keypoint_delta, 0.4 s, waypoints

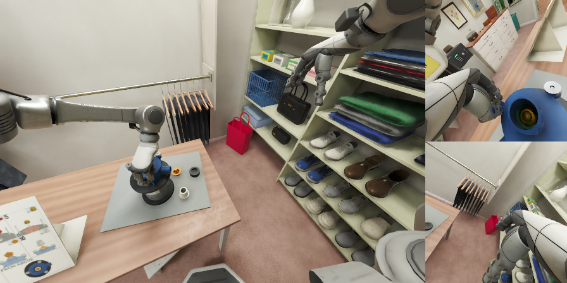R 261 172 399, 0 100 0, -13 0 99, 104, tips 9 -10 133, 25 112 135, 7 113 135, -11 113 131. L -246 472 310, 1 100 0, 19 0 98, 13, tips 16 -36 134, 26 -63 134, 7 -68 135, -11 -44 68. Base. Camera 699, 0 68 73, 100 0 0

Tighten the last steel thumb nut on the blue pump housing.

R501500499499500501499499501 L501499498501499487498499514t503467484i497515494m499518492r500499495 B500500500
